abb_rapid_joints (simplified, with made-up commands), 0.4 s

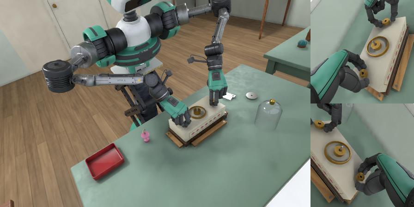R joints 111 50 -111 115 61 -52 57, 518 -103 91, -1 0 -100, 93 36 -1, 27, tips 15 25 125, 24 67 125, 6 67 125, -10 41 66, -22 39 59. L joints 115 49 -117 112 76 -40 31, 517 93 91, -1 1 -100, -78 63 1, 27, tips 15 -25 124, 24 -67 125, 6 -67 126, -10 -41 63, -22 -40 58. Torso joints 219. Base. Camera 966 -426 674, -68 35 -64, 56 81 -16
T_ROB_R: MoveAbsJ [110.9,49.8,-111.5,115.3,60.9,-51.7,57.4], v10, fine, tool0;
T_ROB_R: g_MoveTo 26.7;
T_ROB_R: Set_thumb [15.1,25.4,124.6];
T_ROB_R: Set_index [23.8,66.8,124.9];
T_ROB_R: Set_middle [6.1,67.5,125.2];
T_ROB_R: Set_ring [-10.0,40.5,66.2];
T_ROB_R: Set_little [-21.8,39.3,59.4];
T_ROB_L: MoveAbsJ [115.0,49.0,-116.6,111.5,75.9,-39.9,31.4], v10, fine, tool0;
T_ROB_L: g_MoveTo 27.0;
T_ROB_L: Set_thumb [14.8,-25.4,124.1];
T_ROB_L: Set_index [23.8,-67.3,125.5];
T_ROB_L: Set_middle [6.5,-67.4,125.5];
T_ROB_L: Set_ring [-10.2,-41.2,62.8];
T_ROB_L: Set_little [-21.7,-40.2,57.6];
Set_torso [218.7];
Set_base [0.0,0.0,0.0];

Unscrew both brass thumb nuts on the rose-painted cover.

T_ROB_R: MoveAbsJ [108.4,39.1,-108.6,114.0,53.9,-79.0,98.4], v150, fine, tool0;
T_ROB_R: g_MoveTo 26.9;
T_ROB_R: Set_thumb [15.0,25.6,124.6];
T_ROB_R: Set_index [23.8,67.2,125.4];
T_ROB_R: Set_ring [-10.0,40.5,66.3];
T_ROB_R: Set_little [-21.6,39.3,59.5];
T_ROB_L: MoveAbsJ [99.7,48.1,-98.9,96.6,110.5,-50.1,-36.0], v200, fine, tool0;
T_ROB_L: g_MoveTo 27.4;
T_ROB_L: Set_thumb [14.7,-25.0,124.1];
T_ROB_L: Set_index [23.8,-66.4,125.5];
T_ROB_L: Set_middle [6.5,-67.6,125.6];
T_ROB_L: Set_ring [-10.2,-40.7,65.2];
T_ROB_L: Set_little [-21.8,-40.3,58.5];
Set_torso [219.7];
Set_base [0.0,-0.1,0.0];
